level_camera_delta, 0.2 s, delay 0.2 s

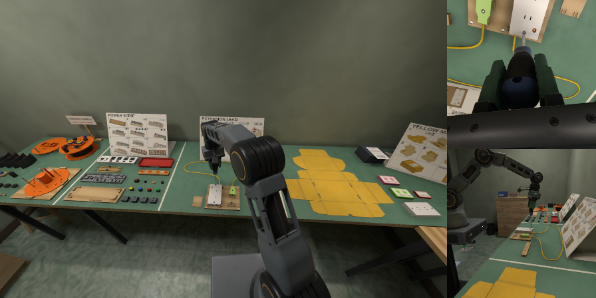R -43 537 503, 6 98 -17, -94 0 -35, 31. Base. Camera 745, 0 66 76, 100 0 0

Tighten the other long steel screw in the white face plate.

R499500500500392501491 B500500500
